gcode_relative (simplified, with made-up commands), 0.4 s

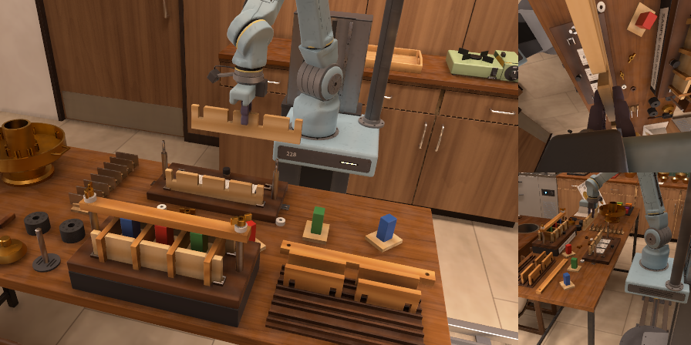R 470 -124 272, 6 1 -100, 100 0 6, 11. Base. Camera 1417 124 704, -84 -19 -51, -24 97 5

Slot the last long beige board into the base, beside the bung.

G91 G1 X-62.3 Y-55.7 Z-58.2 A-0.1 B1.4 C0.1 S0.1
